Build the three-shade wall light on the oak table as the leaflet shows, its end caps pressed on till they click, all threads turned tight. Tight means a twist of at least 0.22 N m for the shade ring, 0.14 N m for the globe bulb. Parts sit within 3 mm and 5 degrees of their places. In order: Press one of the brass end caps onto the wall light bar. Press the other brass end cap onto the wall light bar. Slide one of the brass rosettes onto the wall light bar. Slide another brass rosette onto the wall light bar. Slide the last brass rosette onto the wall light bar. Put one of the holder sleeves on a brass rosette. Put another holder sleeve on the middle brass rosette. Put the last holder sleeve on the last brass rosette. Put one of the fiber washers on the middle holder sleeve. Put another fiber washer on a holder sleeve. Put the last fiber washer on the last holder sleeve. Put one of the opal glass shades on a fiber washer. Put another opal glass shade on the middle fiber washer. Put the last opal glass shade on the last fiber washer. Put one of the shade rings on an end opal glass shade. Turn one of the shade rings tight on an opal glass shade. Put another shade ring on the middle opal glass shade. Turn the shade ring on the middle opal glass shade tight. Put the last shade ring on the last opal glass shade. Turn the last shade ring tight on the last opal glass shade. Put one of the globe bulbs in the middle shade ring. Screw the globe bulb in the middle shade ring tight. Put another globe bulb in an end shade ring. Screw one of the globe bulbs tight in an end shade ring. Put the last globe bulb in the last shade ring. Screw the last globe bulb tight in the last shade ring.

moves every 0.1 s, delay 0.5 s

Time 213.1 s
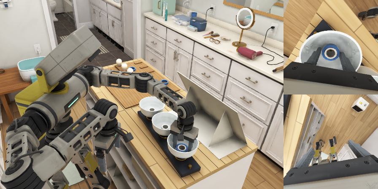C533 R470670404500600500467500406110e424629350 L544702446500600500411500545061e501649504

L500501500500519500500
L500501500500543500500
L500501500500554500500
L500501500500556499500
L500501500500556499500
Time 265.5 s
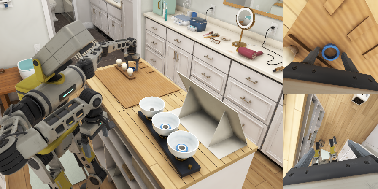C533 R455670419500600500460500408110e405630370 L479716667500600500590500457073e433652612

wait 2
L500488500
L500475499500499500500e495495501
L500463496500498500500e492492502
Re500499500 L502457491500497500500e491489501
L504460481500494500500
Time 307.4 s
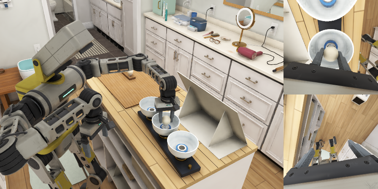C533 R455670419500600500460500408110e405630370 L528691481500600500401500490043e496642546

L500502501500556500500
L500503501500556500500
L500502501500556500500e500499501
L500502501500556500500
L500502501500556500500
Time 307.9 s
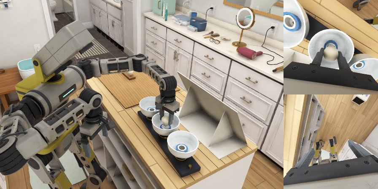C533 R455670419500600500460500408110e405630370 L528692481500600500437500578043e497643546

L500502501500556500500
L500502502500555500500
L500502502500555500500
L500502502500556500500
L500502502500556500500
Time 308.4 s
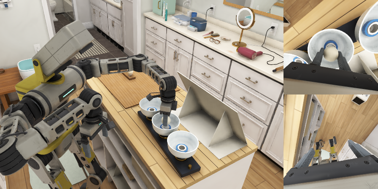C533 R455670419500600500460500408110e405630370 L528692481501600500536500593043e497643546

L500502502500556500500
L501502502500556500500
L501502502500555500500
L501502502500555499500
L501502502500556499500e500496501
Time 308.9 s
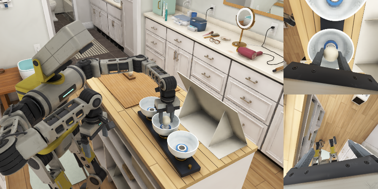C533 R455670419500600500460500408110e405630370 L528692481500600499599500515043e497644546

L501502502500556499500
L502501502500555499500
L502501502500555500500
L502501501500556499500
L502501501500556499500
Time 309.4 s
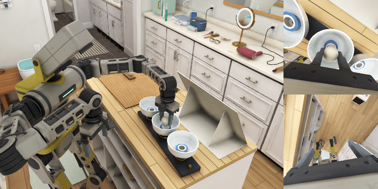C533 R455670419500600500460500408110e405630370 L528692481500600499563500422043e497645546

L502501501500556500500
L502501501500552500500
L501501501500532500500
L501501500500511500500
hold
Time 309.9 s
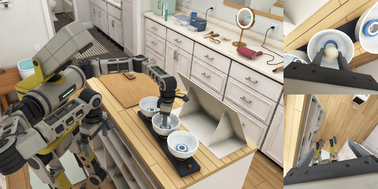C533 R455670419500600500460500408110e405630370 L528692481499600500464500407043e497645546

hold
L501501500500498500510
L501501500500493500500
L501501500500474500500
L500500500500455500500
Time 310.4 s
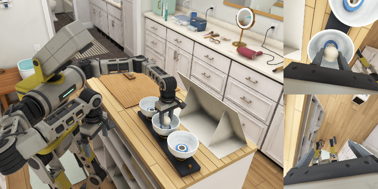C533 R455670419500600500460500408110e405630370 L528692481500600500417500444043e497645546

L500499500500446500500
L500500500500445500500
L500500500500445500500
L500500500500445500500
L500500500500445500500
L500500500500445499500e499496503
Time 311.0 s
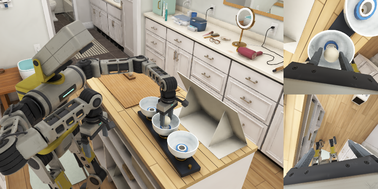C533 R455670419500600500460500408110e405630370 L528693481499600500443500418053e497645545

L500500500500445499500
L500499500500445500500
L500500500500445501500
L500500500500445500500
L500500500500445500500
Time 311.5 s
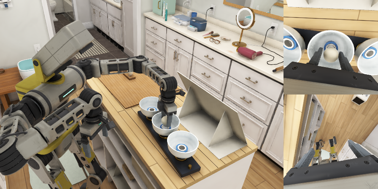C533 R455670419500600500460500408110e405630370 L528692481499600500541500409053e497646546

L500500500500445500500
L500500500500445500500
L500501500500445500500
L500500500500445500500
L500500500500445500500
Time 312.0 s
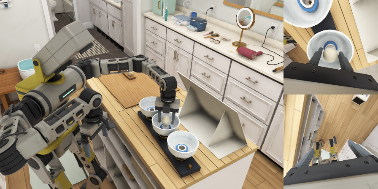C533 R455670419500600500460500408110e405630370 L528692481500600500599500489053e497644546

L500500500500445500500e500497500
L500500500500445500500
L500500500500445500500
L500500500501445500500
L500500500501445500500
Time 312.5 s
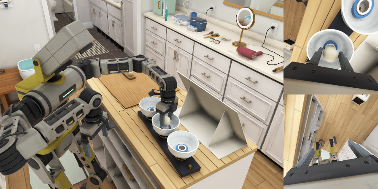C533 R455670419500600500460500408110e405630370 L528692481500600500560500580053e497645546

L500500500500445500500
L500500500500445500500
L500500500500445500500
L500500500500445500500e499496502
L500500500500449500479
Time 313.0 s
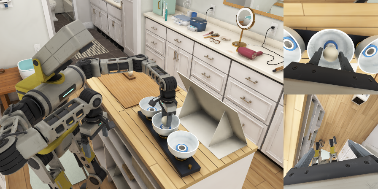C533 R455670419500600500460500408110e405630370 L528692481500600500462500593053e497644546

L500499500500466500500
L499500500500489500500
L501500500500519500500
L501500500500543500500
L501500500500554500500
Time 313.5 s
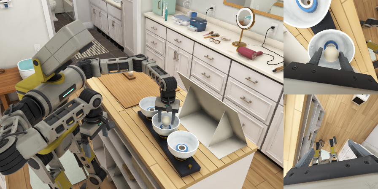C533 R455670419500600500460500408110e405630370 L528693481500600500401500515053e497643546

L501500500500556500500
L500500500500556500500
L500500500500556500500
L500500500500556500500
L500500501500555500500
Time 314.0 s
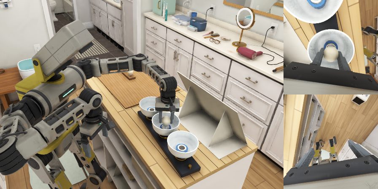C533 R455670419500600500460500408110e405630370 L528692481500600500401500516042e497643546

L500500501500555500500
L500500501500556500500
L500500501500556500500
L500501501500556500500
L500501502500556500500
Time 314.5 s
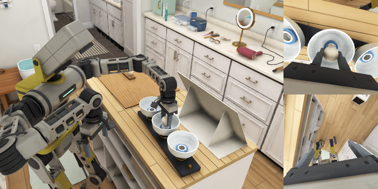C533 R455670419500600500460500408110e405630370 L528693481500600501465500594042e497644546

L500500502500556500500e500497501
L500501502500555500500
L500501502500555500500
L500501502500556500500
L501501502500556500500
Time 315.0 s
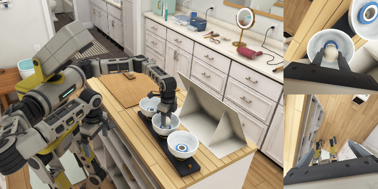C533 R455670419500600500460500408110e405630370 L528693481501600500563500577042e497645546

L501501502500556500500
L501501502500555500500
L501501502500555500500
L501501502500556500500
L502501502500556500500
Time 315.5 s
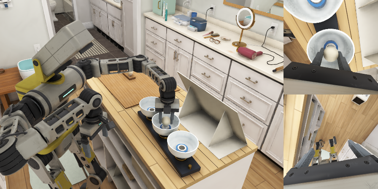C533 R455670419500600500460500408110e405630370 L528693481500600499599500484042e497645546

L502501502500555500500
L502501501500555500500
L502501501500556500500
L502501501500556500500
L502501501500552500500
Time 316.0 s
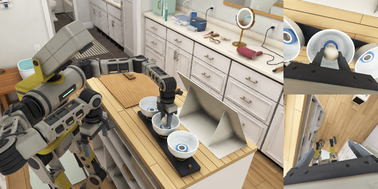C533 R455670419500600500460500408110e405630370 L528693481500600499535500406042e497646546

L501501501500532500500
L501501500500511500500
hold
hold
L501501500500498500511
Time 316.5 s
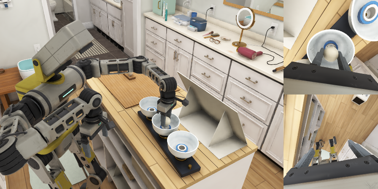C533 R455670419500600500460500408110e405630370 L528693481499600500436500423042e497646546

L501501500500492500500
L501501500500474500500e500497500
L500500500500455500500
L500499500500446499500
L500500500500445500500
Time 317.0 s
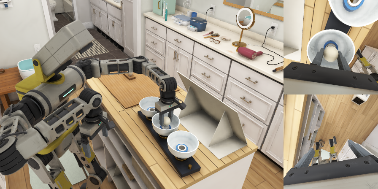C533 R455670419500600500460500408110e405630370 L528693481499600500417500444042e497646546

L500500500500445500500
L500500500500445500500
L500500500500445500500
L500500500500445500500
L500500500500445500500e500497500
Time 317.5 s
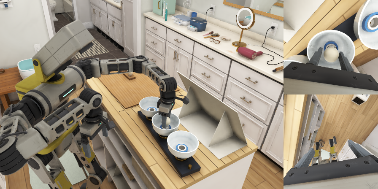C533 R455670419500600500460500408110e405630370 L528693481500600500471500404053e497646546

L500500500500445500500
L500499500500445500500
L500500500500445500500
L500500500500445500500
L500500500500445500500
